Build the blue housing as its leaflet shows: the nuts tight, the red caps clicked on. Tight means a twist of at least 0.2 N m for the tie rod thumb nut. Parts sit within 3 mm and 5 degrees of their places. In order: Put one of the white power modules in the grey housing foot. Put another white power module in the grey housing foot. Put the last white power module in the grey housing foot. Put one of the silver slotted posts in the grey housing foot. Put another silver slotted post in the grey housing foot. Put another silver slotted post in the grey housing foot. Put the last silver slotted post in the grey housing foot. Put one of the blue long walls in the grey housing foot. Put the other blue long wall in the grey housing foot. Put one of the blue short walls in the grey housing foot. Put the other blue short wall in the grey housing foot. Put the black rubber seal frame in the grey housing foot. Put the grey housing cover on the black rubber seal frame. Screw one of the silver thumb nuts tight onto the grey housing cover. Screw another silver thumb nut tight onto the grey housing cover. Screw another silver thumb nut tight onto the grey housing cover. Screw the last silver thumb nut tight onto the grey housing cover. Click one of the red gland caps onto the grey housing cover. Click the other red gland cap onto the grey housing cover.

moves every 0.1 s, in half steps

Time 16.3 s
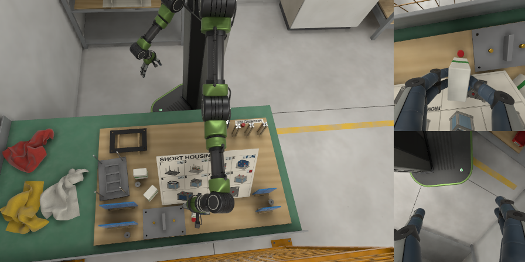C565 R447848523500600500423500436126t500425646i512574647m488574647e484736554 L516777287500600497402500520025t500520644i512478646m488478646e531705371

L446492532497580500500
L447494530496580498500
L447494530496578498500
L448494527493578498500
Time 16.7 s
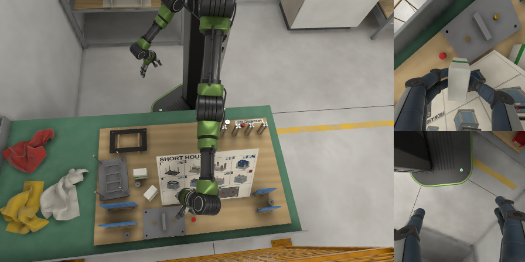C565 R447848523500600500423500436126t500425646i512574647m488574647e484736554 L507777292499600495422502563025t500520644i512478646m488478646e525702368

L448494525492578496500
L448496522489578496500
L449498516489578496500
L449500513488578495500
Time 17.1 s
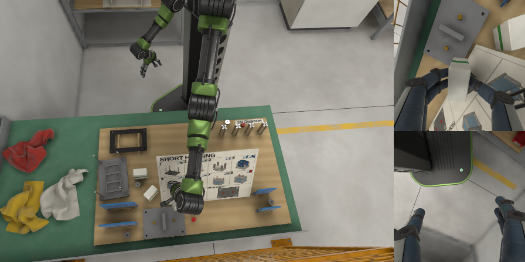C565 R447848523500600500423500436126t500425646i512574647m488574647e484736554 L497777295497599489459509591025t500520644i512478646m488478646e518702369

L449500508486578493500
L451500506486578493500
L453498505488576492500
L454494504490576490500
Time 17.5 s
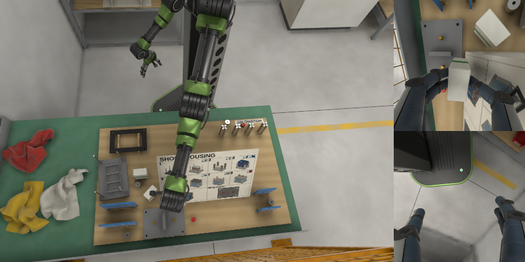C565 R447848523500600500423500436126t500425646i512574647m488574647e484736554 L489777295495598483504517598025t500520644i512478646m488478646e511701369

L454488504491578489500t500473487i500526490m500526489
L456480503493578488500
L455474505494578487500
L452468508499578486500
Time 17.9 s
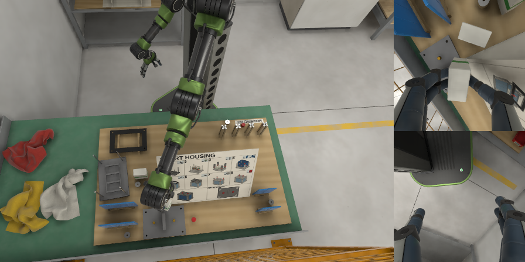C565 R447848523500600500423500436126t500425646i512574647m488574647e484736554 L481775295494598482550519585025t500520644i512478646m488478646e504700371

L450464512503578485500
L449458513506576485500
L444456520509576485500
L438454525509576485500
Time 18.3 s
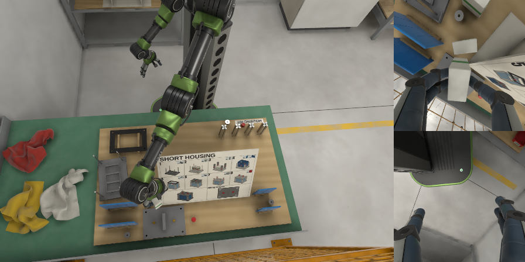C565 R447848523500600500423500436126t500425646i512574647m488574647e484736554 L473769297495599487580512558025t500520644i512478646m488478646e496698372

L433452532510578487500
L429452537508578488500
L429452545508578491500
L428450551506578492500
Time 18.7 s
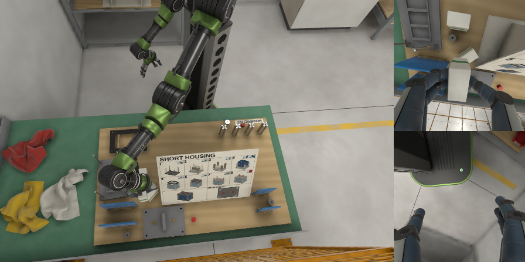C565 R447848523500600500423500436126t500425646i512574647m488574647e484736554 L460760303498600495599503510025t500520644i512478646m488478646e488700378

L429446558505578493500
L429446561503578495500
L428450564503578495500
L427456565503580497500
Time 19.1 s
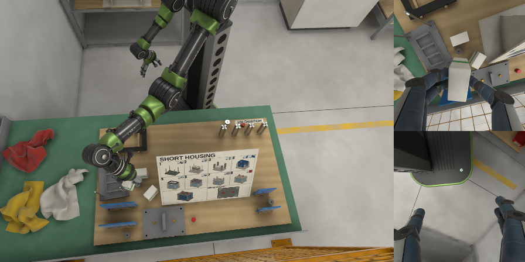C565 R447848523500600500423500436126t500425646i512574647m488574647e484736554 L447752313500600498593500464025t500520644i512478646m488478646e484708387

L424464565503580497500
L423474563502580499500
L421482562502578499500
L419486561502578499500
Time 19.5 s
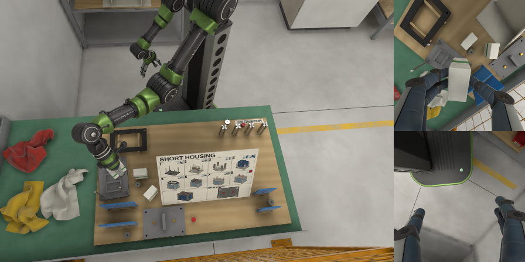C565 R447848523500600500423500436126t500425646i512574647m488574647e484736554 L433748324500600500566500425025t500520644i512478646m488478646e480714396

L419492561503578500500
L420500560501576502500
L434530552501566502500
L448564540500550503500
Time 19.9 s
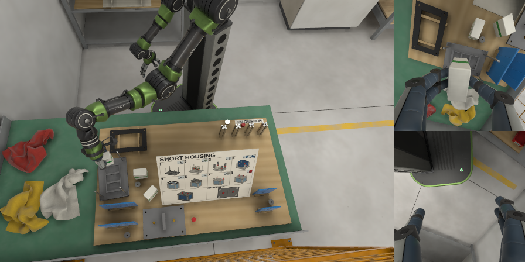C565 R447848523500600500423500436126t500425646i512574647m488574647e484736554 L420750333500600501528500404025t500520644i512478646m488478646e478717403

L471598524501530502500
L487618513
L500618503
L504608502498500501500
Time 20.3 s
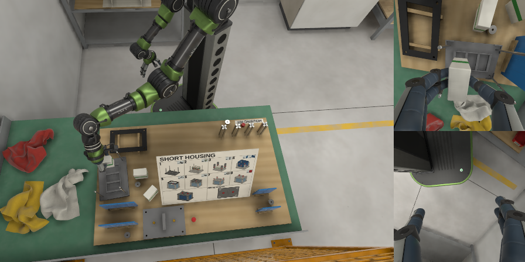C565 R447848523500600500423500436126t500425646i512574647m488574647e484736554 L417770336501600501519501402025t500520644i512478646m488478646e480720407

L503588500
L504568502
L501546502
L501528502
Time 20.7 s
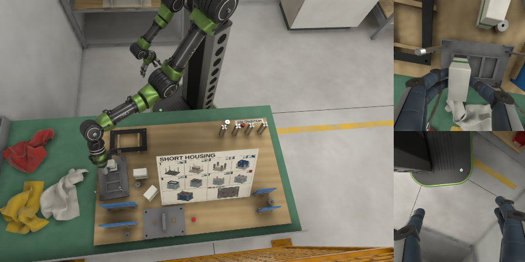C565 R447848523500600500423500436126t500425646i512574647m488574647e484736554 L417781335500600501519501402025t500520644i512478646m488478646e480721407

L501514502
L501508502
hold
L501502502
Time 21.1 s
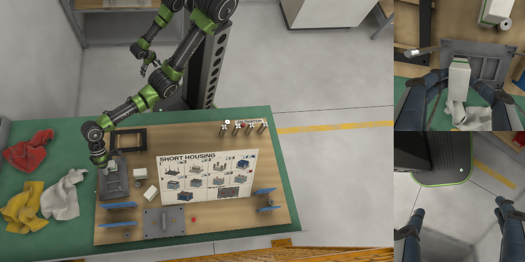C565 R447848523500600500423500436126t500425646i512574647m488574647e484736554 L417783335500600501519501402025t500520644i512478646m488478646e480721407

hold
hold
Lt500474488m500527488
hold
hold
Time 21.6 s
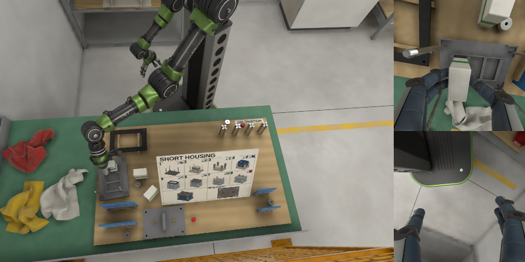C565 R447848523500600500423500436126t500425646i512574647m488574647e484736554 L417784335500600501519500402025t500521644i512478646m488478646e480721407

hold
hold
L504498502
hold
hold
L503496500
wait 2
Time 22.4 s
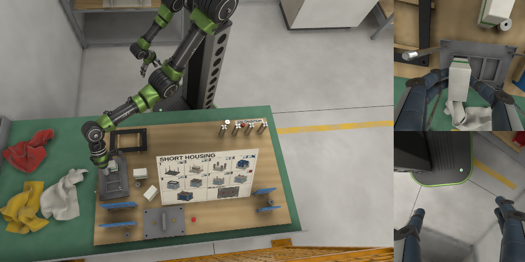C565 R447848523500600500423500436126t500425646i512574647m488574647e484736554 L418784335500600501519501402025t500521644i512478646m488478646e481721407

L503500500503500500500
L504506502503502500500
L504508502
L504508502
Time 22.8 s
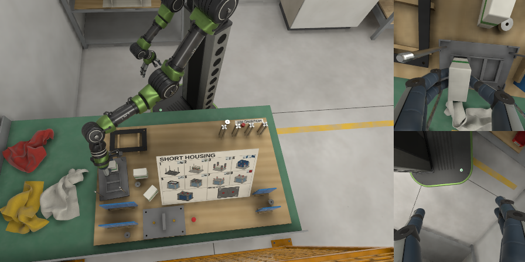C565 R447848523500600500423500436126t500425646i512574647m488574647e484736554 L418785335500600502519502402025t500521644i512478646m488478646e481721407

L503508500
L501508502
L501508502
L501506502
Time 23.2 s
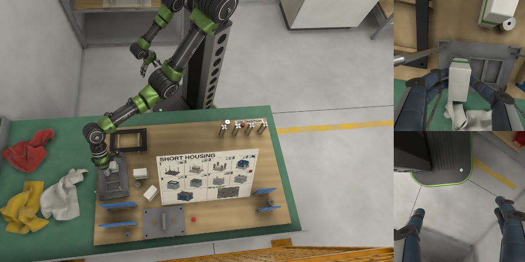C565 R447848523500600500423500436126t500425646i512574647m488574647e484736554 L418786335500600502518502402025t500521644i512478646m488478646e481721407

L501504502
L501502502
hold
hold
